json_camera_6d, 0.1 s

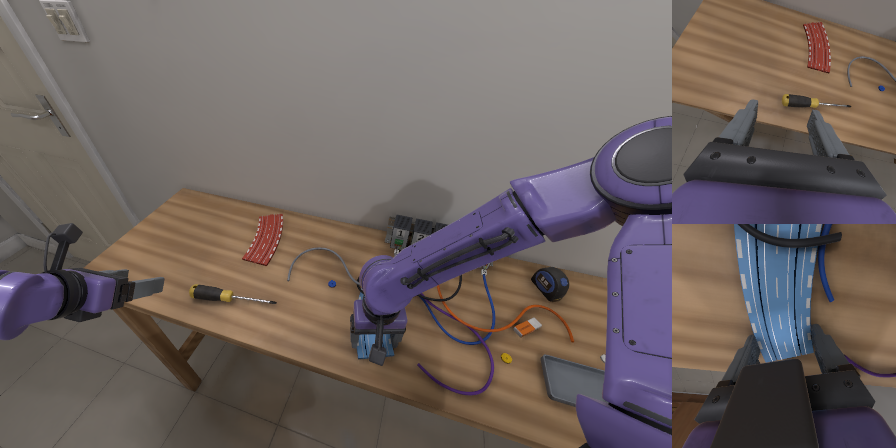R 82 247 624, 0 72 69, 100 -1 1, 75. L -378 109 557, 16 6 98, 97 15 -17, 70. Base. Camera 1416, 0 -74 -67
{"right": {"position": [0.082, 0.247, 0.624], "rotation": [-0.014, -0.693, 0.721, 1.000, -0.010, 0.009], "gripper": 0.075}, "left": {"position": [-0.378, 0.109, 0.557], "rotation": [0.161, -0.986, 0.038, 0.974, 0.153, -0.169], "gripper": 0.070}, "base": [0.000, 0.000, 0.000]}

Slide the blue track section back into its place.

{"right": {"position": [0.085, 0.249, 0.623], "rotation": [0.035, -0.693, 0.720, 0.999, 0.023, -0.027], "gripper": 0.065}, "left": {"position": [-0.378, 0.109, 0.556], "rotation": [0.161, -0.986, 0.037, 0.974, 0.153, -0.169], "gripper": 0.070}, "base": [0.000, 0.000, 0.000]}
